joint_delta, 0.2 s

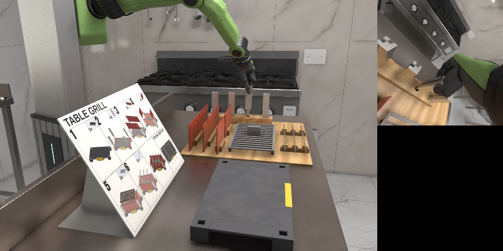R joints -50 102 79 12 76, 439 -586 1031, 9 -25 -96, 94 35 0, 21, tips 16 27 124, 24 63 125, 7 62 125, -10 41 58. Torso joints 858. Base. Camera -875 -1200 1318, 78 56 -30, 58 -82 -2

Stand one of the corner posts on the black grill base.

R503500494511501485t501520494i499490497m499491497r500500500 T528 B500500500
